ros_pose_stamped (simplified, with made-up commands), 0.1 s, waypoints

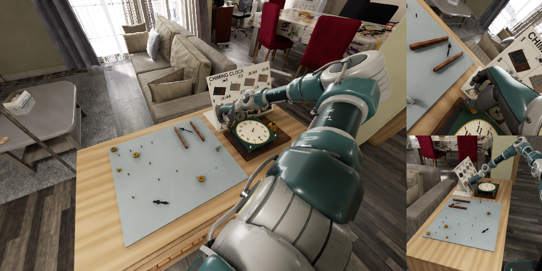R 419 -594 89, 5 0 -100, 99 -11 5, 32, tips 18 23 125, 24 69 126, 6 70 126, -10 40 66, -21 39 60. Base. Head -49 47. Camera 104 -65 645, 45 -51 -73, -75 -66 0
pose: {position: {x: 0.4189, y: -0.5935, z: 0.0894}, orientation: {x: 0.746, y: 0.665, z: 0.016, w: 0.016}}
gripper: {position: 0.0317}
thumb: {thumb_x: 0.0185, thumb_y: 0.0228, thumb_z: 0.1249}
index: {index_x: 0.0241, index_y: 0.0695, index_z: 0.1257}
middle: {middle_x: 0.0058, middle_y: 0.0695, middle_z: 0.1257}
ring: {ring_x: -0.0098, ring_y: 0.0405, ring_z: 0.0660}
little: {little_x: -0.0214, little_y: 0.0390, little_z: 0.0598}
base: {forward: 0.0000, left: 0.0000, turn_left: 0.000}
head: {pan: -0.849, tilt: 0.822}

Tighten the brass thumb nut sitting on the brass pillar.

pose: {position: {x: 0.4250, y: -0.6081, z: 0.0894}, orientation: {x: 0.747, y: 0.665, z: 0.016, w: 0.014}}
gripper: {position: 0.0249}
thumb: {thumb_x: 0.0152, thumb_y: 0.0289, thumb_z: 0.1231}
index: {index_x: 0.0239, index_y: 0.0695, index_z: 0.1259}
middle: {middle_x: 0.0058, middle_y: 0.0701, middle_z: 0.1257}
ring: {ring_x: -0.0098, ring_y: 0.0405, ring_z: 0.0661}
little: {little_x: -0.0208, little_y: 0.0394, little_z: 0.0588}
base: {forward: 0.0001, left: 0.0000, turn_left: 0.001}
head: {pan: -0.847, tilt: 0.822}
